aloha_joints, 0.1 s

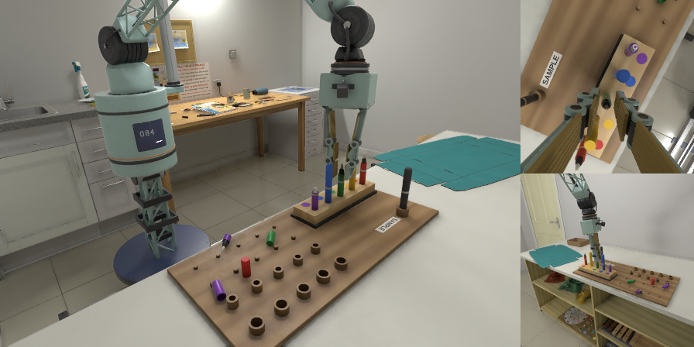R joints -14 58 78 -9 44 92, 948 191 124, 4 -10 -99, -95 -31 0, 26. Torso joints 227. Base. Camera 1399 -447 440, -72 58 -39, 64 76 -5
[-0.244, 1.005, 1.363, -0.153, 0.767, 1.609, 0.15, 0.227, 0.000, 0.000, 0.000]

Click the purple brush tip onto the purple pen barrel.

[-0.241, 0.978, 1.355, -0.140, 0.809, 1.592, 0.15, 0.228, 0.000, 0.000, 0.000]
